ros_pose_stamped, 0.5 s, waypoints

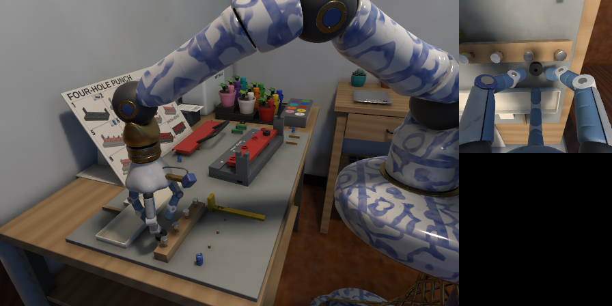R 575 260 63, -1 0 -100, 54 84 -1, 34, tips 0 -24 147, 22 12 146, -21 13 146. Base. Camera 262 648 453, 32 -83 -45, -94 -34 -3
pose: {position: {x: 0.5754, y: 0.2600, z: 0.0630}, orientation: {x: -0.280, y: -0.960, z: 0.002, w: 0.003}}
gripper: {position: 0.0335}
thumb: {thumb_x: 0.0000, thumb_y: -0.0244, thumb_z: 0.1468}
index: {index_x: 0.0218, index_y: 0.0122, index_z: 0.1464}
middle: {middle_x: -0.0213, middle_y: 0.0130, middle_z: 0.1461}
base: {forward: 0.0000, left: 0.0000, turn_left: 0.000}

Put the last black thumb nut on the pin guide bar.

pose: {position: {x: 0.5785, y: 0.2599, z: 0.0336}, orientation: {x: -0.280, y: -0.960, z: 0.002, w: 0.003}}
gripper: {position: 0.0308}
thumb: {thumb_x: 0.0000, thumb_y: -0.0236, thumb_z: 0.1464}
index: {index_x: 0.0198, index_y: 0.0112, index_z: 0.1464}
middle: {middle_x: -0.0203, middle_y: 0.0120, middle_z: 0.1461}
